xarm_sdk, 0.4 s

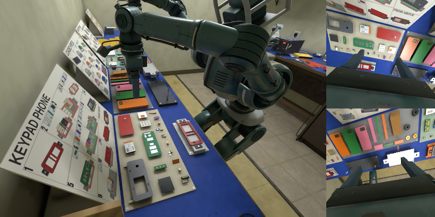R 433 -348 280, 0 0 -100, 0 -100 0, 110. L 518 101 207, 0 0 -100, 0 -100 0, 90. Base. Camera 580 596 480, -27 -76 -59, -95 30 5
right.set_servo_cartesian([432.9, -347.9, 280.0, -180.0, 0.0, 0.0])
right.set_gripper_position(850)
left.set_servo_cartesian([518.2, 100.8, 206.7, -180.0, -0.1, 0.0])
left.set_gripper_position(692)
base.move(0.0, 0.0, 0.0)

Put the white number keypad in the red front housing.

right.set_servo_cartesian([432.9, -347.9, 279.9, -180.0, 0.0, 0.0])
left.set_servo_cartesian([496.8, 91.7, 125.8, -180.4, 0.5, 0.0])
left.set_gripper_position(321)
base.move(0.1, 0.0, 0.0)
